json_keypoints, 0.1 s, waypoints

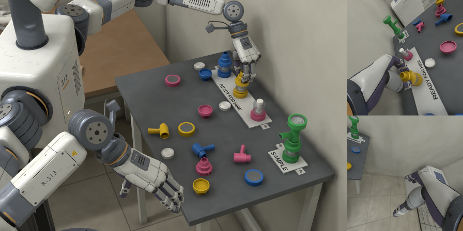R 400 -330 319, 0 0 -100, 100 0 0, 96, tips 15 -12 123, 21 106 124, 4 106 125, -13 107 122, -28 104 102. L 577 436 87, 0 0 -100, -58 81 0, 28, tips 16 -25 124, 24 -67 125, 6 -70 125, -10 -42 56, -22 -42 51. Base. Camera 561 -1046 1186, -11 74 -66, 99 14 -1
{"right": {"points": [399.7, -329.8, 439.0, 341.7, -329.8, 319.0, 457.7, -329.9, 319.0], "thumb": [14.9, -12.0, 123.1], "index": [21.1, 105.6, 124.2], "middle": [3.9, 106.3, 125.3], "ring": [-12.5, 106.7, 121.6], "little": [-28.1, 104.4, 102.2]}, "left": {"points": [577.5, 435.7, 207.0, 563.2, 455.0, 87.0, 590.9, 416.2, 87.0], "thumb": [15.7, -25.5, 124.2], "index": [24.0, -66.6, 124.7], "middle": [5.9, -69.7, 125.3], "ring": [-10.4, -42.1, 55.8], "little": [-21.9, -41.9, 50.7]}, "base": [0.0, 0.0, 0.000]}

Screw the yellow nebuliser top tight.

{"right": {"points": [400.4, -329.5, 439.4, 342.4, -329.5, 319.5, 458.4, -329.5, 319.4]}, "left": {"points": [577.0, 434.8, 207.1, 574.9, 450.8, 87.1, 578.9, 419.0, 87.1], "thumb": [15.4, -44.4, 118.8], "index": [22.5, -59.2, 122.8], "middle": [6.4, -58.7, 121.4], "ring": [-10.3, -43.2, 55.8], "little": [-21.2, -41.1, 51.4]}, "base": [-0.1, -0.1, 0.000]}
